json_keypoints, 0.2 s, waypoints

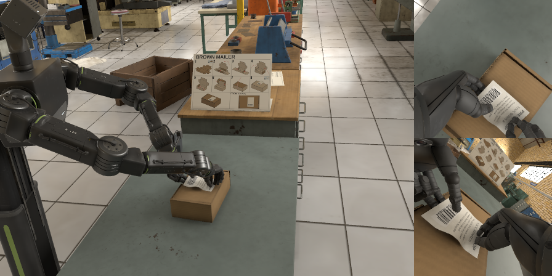R 639 -18 91, 8 15 -99, 41 90 17, 3, tips 13 33 104, 18 48 106, 3 48 105, -10 48 102, -23 50 92. L 558 17 101, 75 -25 -61, 48 -42 77, 20, tips 12 -23 105, 19 -57 105, 5 -55 104, -8 -34 54, -18 -33 48. Base. Camera 648 -1323 900, -1 90 -43, 100 -2 -6
{"right": {"points": [629.5, -36.7, 209.1, 634.1, -28.5, 89.0, 643.3, -8.2, 92.8], "thumb": [13.4, 32.7, 104.5], "index": [17.6, 47.8, 105.6], "middle": [2.8, 48.0, 105.1], "ring": [-10.3, 48.5, 102.3], "little": [-23.0, 50.0, 91.6]}, "left": {"points": [468.1, 47.1, 174.1, 567.8, 8.6, 116.0, 548.3, 25.6, 85.1], "thumb": [12.3, -23.2, 104.9], "index": [19.4, -57.2, 105.3], "middle": [5.1, -55.2, 103.6], "ring": [-8.5, -34.2, 54.0], "little": [-18.0, -33.2, 48.3]}, "base": [0.0, 0.0, 0.000]}

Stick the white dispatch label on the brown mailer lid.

{"right": {"points": [628.1, -36.2, 202.1, 629.8, -30.9, 81.3, 642.1, -3.7, 86.4], "thumb": [12.5, 25.5, 106.2], "middle": [2.8, 47.8, 105.0], "little": [-24.0, 50.0, 91.6]}, "left": {"points": [446.0, 56.7, 174.3, 546.5, 17.1, 117.7, 525.5, 35.2, 84.4], "thumb": [12.3, -23.3, 104.9], "index": [19.4, -55.3, 105.2], "middle": [5.1, -62.3, 105.6], "ring": [-8.5, -34.0, 55.6], "little": [-17.6, -32.6, 48.7]}, "base": [-0.1, 0.0, 0.000]}
